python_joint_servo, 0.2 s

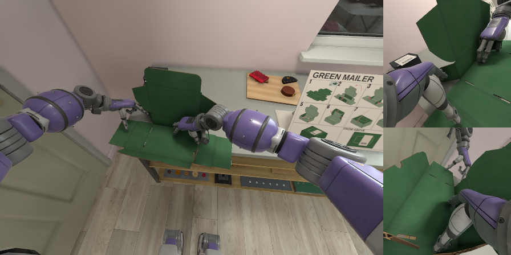R joints 64 21 -78 81 59 -41 -12, 454 62 815, 2 4 -100, 38 93 4, 96, tips 14 -13 123, 24 106 124, 6 106 125, -10 40 66. L joints 64 49 -66 51 125 -53 -60, 514 304 835, -15 -30 -94, -78 62 -8, 96, tips 15 12 123, 23 -102 126, 6 -105 126, -10 -40 66. Torso joints 499. Base. Head 5 55. Camera 116 7 1381, 57 5 -82, 9 -100 0
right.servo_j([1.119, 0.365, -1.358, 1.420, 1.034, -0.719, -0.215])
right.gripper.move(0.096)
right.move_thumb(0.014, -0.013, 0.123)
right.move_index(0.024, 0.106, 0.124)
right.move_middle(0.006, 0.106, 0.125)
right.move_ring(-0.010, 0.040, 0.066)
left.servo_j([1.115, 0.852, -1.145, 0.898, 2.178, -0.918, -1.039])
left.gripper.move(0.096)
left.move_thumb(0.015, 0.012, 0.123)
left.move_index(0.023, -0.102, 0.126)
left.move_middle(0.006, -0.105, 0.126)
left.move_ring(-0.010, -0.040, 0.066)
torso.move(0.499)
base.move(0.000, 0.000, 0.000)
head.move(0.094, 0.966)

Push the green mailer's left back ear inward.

right.servo_j([1.126, 0.349, -1.373, 1.386, 1.054, -0.743, -0.235])
right.gripper.move(0.089)
right.move_thumb(0.012, -0.007, 0.124)
right.move_index(0.024, 0.107, 0.124)
right.move_middle(0.007, 0.097, 0.128)
left.servo_j([1.126, 0.821, -1.149, 0.887, 2.173, -0.919, -0.988])
left.move_index(0.024, -0.106, 0.124)
left.move_middle(0.006, -0.108, 0.125)
head.move(0.091, 0.965)
